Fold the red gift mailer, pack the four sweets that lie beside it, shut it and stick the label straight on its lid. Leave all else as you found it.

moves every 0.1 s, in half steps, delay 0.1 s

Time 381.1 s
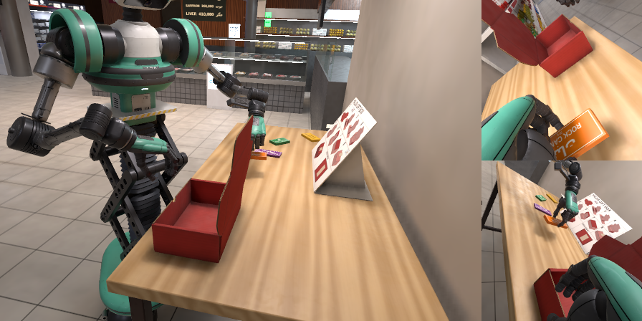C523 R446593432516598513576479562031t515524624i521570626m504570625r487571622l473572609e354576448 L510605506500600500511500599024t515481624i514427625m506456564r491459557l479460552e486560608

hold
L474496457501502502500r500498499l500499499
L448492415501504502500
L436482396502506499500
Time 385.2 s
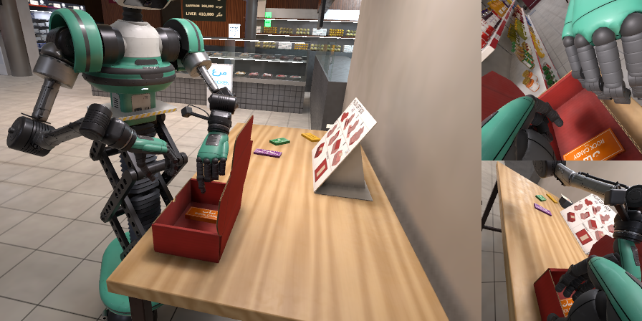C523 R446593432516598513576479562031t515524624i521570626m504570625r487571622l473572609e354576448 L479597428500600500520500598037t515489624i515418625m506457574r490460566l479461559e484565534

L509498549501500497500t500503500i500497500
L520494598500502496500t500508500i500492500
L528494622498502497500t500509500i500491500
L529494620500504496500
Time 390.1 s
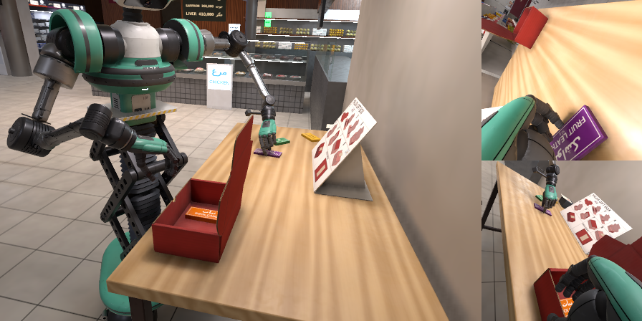C523 R446593432516598513576479562031t515524624i521570626m504570625r487571622l473572609e354576448 L533623559524597492532500595032t515487624i515423625m506457574r490460566l478461560e492513624

Lt501487499i501513498m500500497r500500498l501499498
Lt502477496i503522495r500500497
Lt502474495i503525494m500500497l501500497
Lt502473494i503526493m500500497r500500497l501500497
Lm500500497r500500497
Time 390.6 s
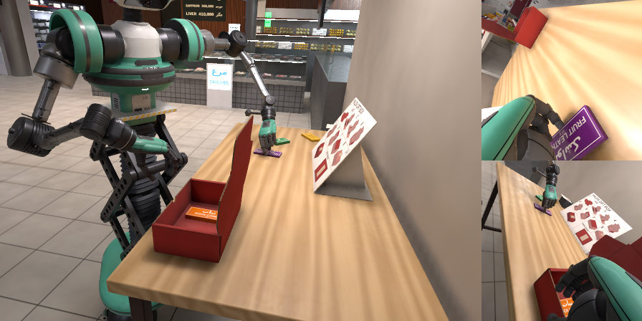C523 R446593432516598513576479562031t515524624i521570626m504570625r487571622l473572609e354576448 L533623559524597492532500595030t515485624i516424625m506457571r490460563l479461557e492513624

Lm500500497r500500497l500500498
L500498500m500500497r500500497l500500498
hold
Lm500500497r500499497l500499498
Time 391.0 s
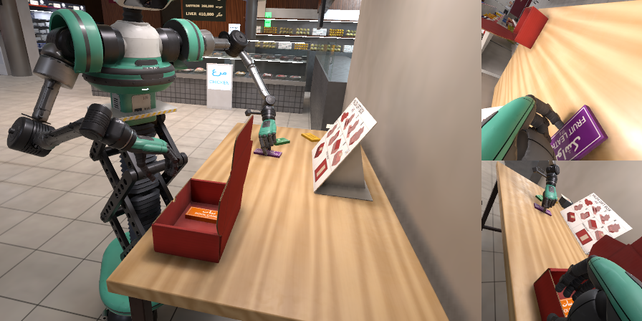C523 R446593432516598513576479562031t515524624i521570626m504570625r487571622l473572609e354576448 L533622559524597492532500595029t515485624i516424625m506456567r491460560l479460554e492513624

hold
hold
L500488500m500499498r499499499l500499498
L500476500
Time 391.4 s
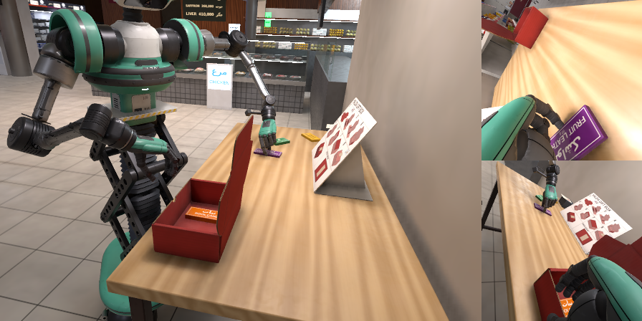C523 R446593432516598513576479562031t515524624i521570626m504570625r487571622l473572609e354576448 L533622559524597492532500595029t515485624i516424625m506456564r491459557l479459552e492513624

L499456498
L497440499r500499499
L500430500
L500434500
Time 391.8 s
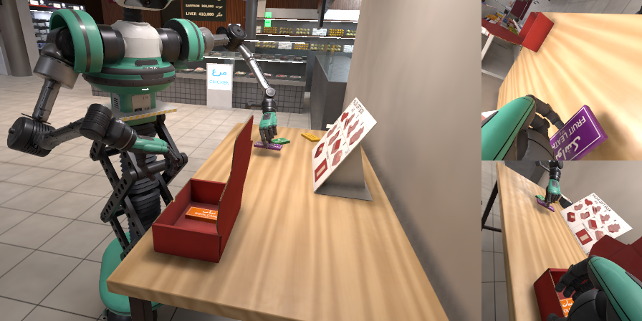C523 R447593432516598513576479562031t515524624i521570626m504570625r487571622l473572609e354576448 L533612559525597492532500595030t515485624i516424625m506455563r490458556l478459551e489507625

L500458500
L500484500
hold
hold
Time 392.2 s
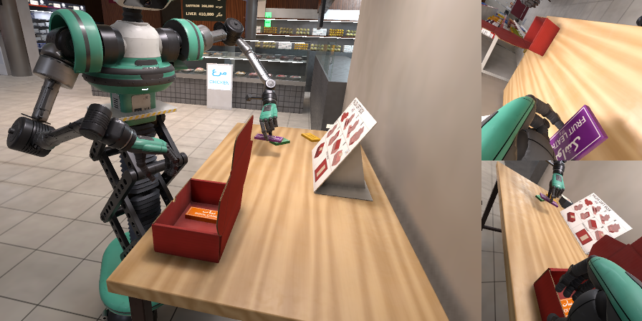C523 R446593432516598513576479562031t515524624i521570626m504570625r487571622l473572609e354576448 L533605559525597492532500595030t515485624i516424625m506455563r490458556l478459551e487501626

R471498487 L482500452500498500500
R441498473 L464500403
R431498467 L451496382500498500500
R433498468 L450492388500496500500
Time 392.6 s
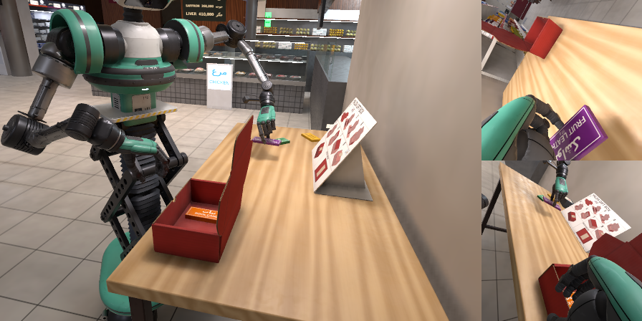C523 R439592429516598513576479562031t515524624i521570626m504570625r487571622l473572609e349575448 L528605546524597492532500595030t515485624i516424625m506455563r490458556l478459551e489503625

R436496471 L449490393
R438496472 L446490397
R437496473 L446488397
R433498471 L444486394499496498500e497652483
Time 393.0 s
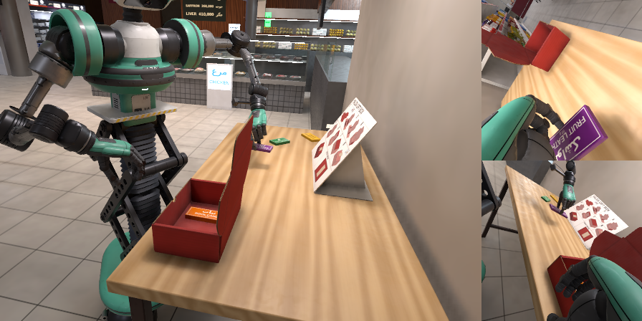C523 R425592422517598513576479562031t515524624i521570626m504570625r487571622l473572609e341572450 L516604524524597493530499595030t515485624i516424625m506455563r490458556l478459551e495513621

R445498475 L444482389499494498500
R473500486 L442482386499494498500
R495500496 L440484387
L440484387499498498500
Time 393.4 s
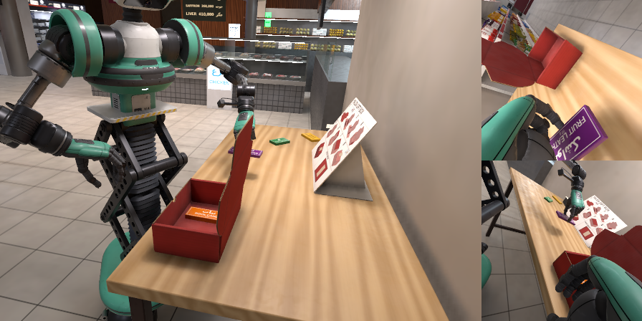C523 R416591418517598513576479562031t515524624i521570626m504570625r487571622l473572609e336570451 L504600500524597494527499596030t515485624i516424625m506455563r490458556l478459551e494546612

L440486387499498498500
L440486387500496500500
L442486386
L443488385497498499500
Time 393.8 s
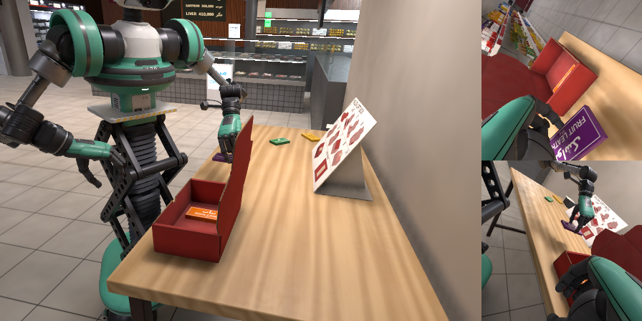C523 R416591418516598513576479562031t515524624i521570626m504570625r487571622l473572609e336570451 L492598476525597495525499597030t515485624i516424625m506455563r490458556l478459551e493566587

L449492383497498499500
L453494381497498499500
L458498378497498499500
L462502378497498499500
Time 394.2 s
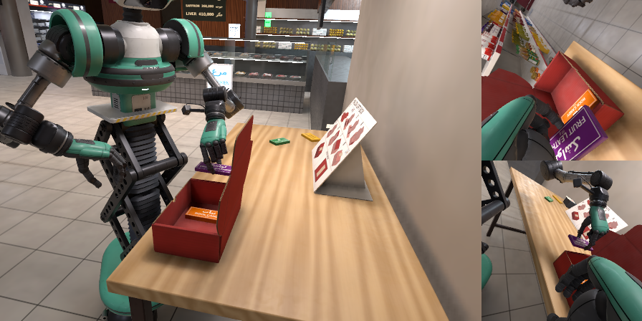C523 R416591418516598513576479562031t515524624i521570626m504570625r487571622l473572609e336570451 L481596451525597495523499597030t515485624i516424625m506455563r490458556l478459551e489571559

L471504377498496501500
L478508375
L483514377497498499500e468448395
L491522379e481422399
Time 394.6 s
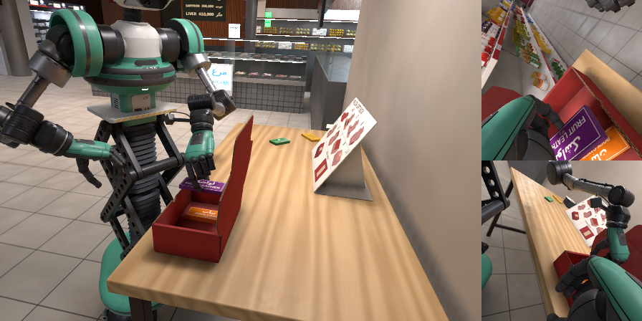C523 R416591418516598513576479562031t515524624i521570626m504570625r487571622l473572609e336570451 L475597424525597496521499598030t515485624i516424625m506455563r490458556l478459551e481567534

Re507504503 L499536407497498499500e490426422
L505560455e496460463
L506578491e502490492
L505584504e499498498
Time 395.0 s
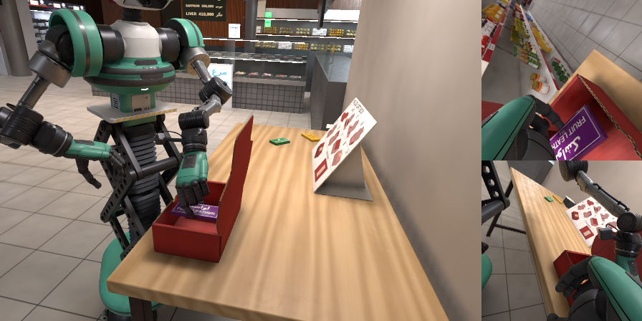C523 R416592418516598513576479562031t515524624i521570626m504570625r487571622l473572609e337571451 L474607408526596496520498598030t515485624i516424625m506455563r490458556l478459551e477553517

L505574504e495498496
L504556502e491496494
L503536501t501486498i501514498e495496496
Lt500499500i500501500e499498498
